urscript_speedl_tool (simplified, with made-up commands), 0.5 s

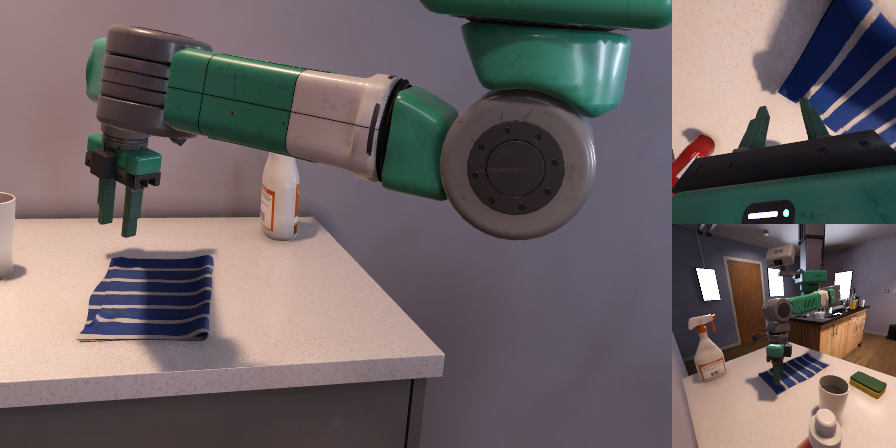R -299 332 1129, -12 99 9, 79 15 -59, 44. Base. Camera 1306, 2 27 96, 100 -7 0

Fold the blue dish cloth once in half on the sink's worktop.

speedl(in_tool([-0.058, 0.066, -0.155, 0.01, 0.00, 0.00]), a=5)
rq_move(116)
set_base([0.000, 0.000, 0.000])
